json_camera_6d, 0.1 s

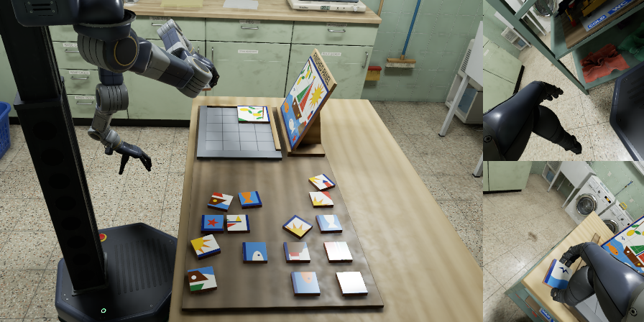R -148 -292 1495, -5 81 58, 95 -14 27, 51, tips 15 14 124, 23 79 126, 6 79 125, -10 43 56, -22 42 50. L -454 39 1673, -5 81 58, -95 14 -27, 96, tips 15 12 123, 21 -106 124, 4 -106 125, -13 -107 122, -28 -104 102. Base. Camera 1541, 5 -81 -59
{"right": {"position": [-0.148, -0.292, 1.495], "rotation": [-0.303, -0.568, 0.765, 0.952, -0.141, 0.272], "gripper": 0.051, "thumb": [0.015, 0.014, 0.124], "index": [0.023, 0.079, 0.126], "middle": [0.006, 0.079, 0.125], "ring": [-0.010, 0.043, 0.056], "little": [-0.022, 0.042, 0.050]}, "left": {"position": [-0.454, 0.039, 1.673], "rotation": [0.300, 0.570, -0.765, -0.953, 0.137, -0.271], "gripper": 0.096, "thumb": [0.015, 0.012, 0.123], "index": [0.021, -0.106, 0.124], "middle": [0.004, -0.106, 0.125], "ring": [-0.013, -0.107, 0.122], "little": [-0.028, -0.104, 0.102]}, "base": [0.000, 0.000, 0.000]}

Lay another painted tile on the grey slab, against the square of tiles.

{"right": {"position": [-0.147, -0.291, 1.493], "rotation": [-0.303, -0.571, 0.763, 0.952, -0.140, 0.273], "gripper": 0.036, "thumb": [0.015, 0.025, 0.123], "index": [0.023, 0.073, 0.125], "middle": [0.006, 0.073, 0.124], "ring": [-0.010, 0.042, 0.056], "little": [-0.021, 0.041, 0.051]}, "left": {"position": [-0.453, 0.039, 1.671], "rotation": [0.300, 0.573, -0.763, -0.953, 0.137, -0.271], "gripper": 0.096, "thumb": [0.015, 0.012, 0.123], "index": [0.021, -0.106, 0.124], "middle": [0.004, -0.106, 0.125], "ring": [-0.013, -0.107, 0.122], "little": [-0.028, -0.104, 0.102]}, "base": [-0.001, -0.014, -0.095]}
